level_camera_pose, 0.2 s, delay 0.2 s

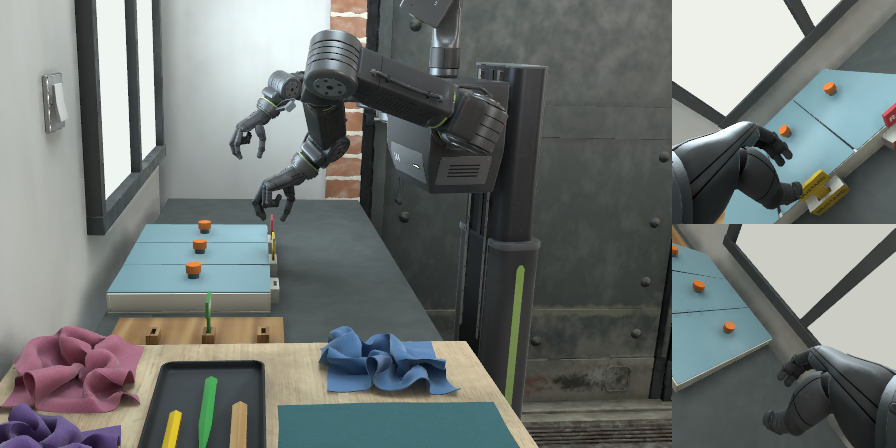R -216 299 1875, 0 100 -1, -93 0 -36, 39, tips 13 13 104, 20 65 105, 6 66 105, -9 34 55, -18 33 50. L -123 375 1523, -10 99 -1, 99 10 8, 28, tips 13 -19 104, 20 -60 105, 5 -60 105, -9 -34 55, -18 -33 50. Base. Camera 501, 1 25 97, 100 -3 0
R446575719500600499407500464039t500500500i500500500m500500500r500500500l500500500 L469594631490599499599510508028t500500500i500500500m500500500r500500500l500500500 B500500500

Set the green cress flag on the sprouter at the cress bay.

R446575719500600499407500464040 L468593623489599500599511508028m501500500r500501500l501500499
